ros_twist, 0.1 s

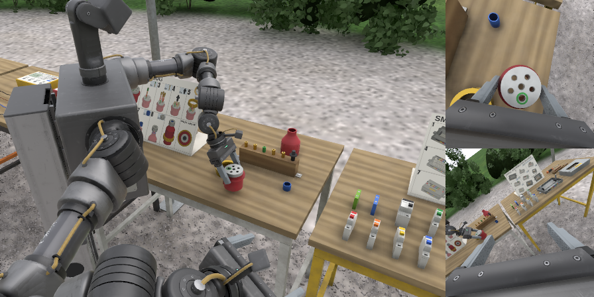R 279 -586 1196, 81 41 -42, 33 -91 -25, 110. L 447 14 937, 31 -35 -88, -75 -67 0, 81. Base. Camera 67 -942 1684, 29 80 -53, 94 -34 0

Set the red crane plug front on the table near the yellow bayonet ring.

right_twist: {linear: {x: 0.000, y: 0.000, z: 0.000}, angular: {x: 0.00, y: 0.00, z: 0.00}}
right_gripper: {position: 0.110}
left_twist: {linear: {x: 0.004, y: -0.003, z: -0.028}, angular: {x: 0.00, y: 0.00, z: 0.00}}
left_gripper: {position: 0.076}
cmd_vel: {linear: {x: 0.000, y: 0.000}, angular: {z: 0.00}}
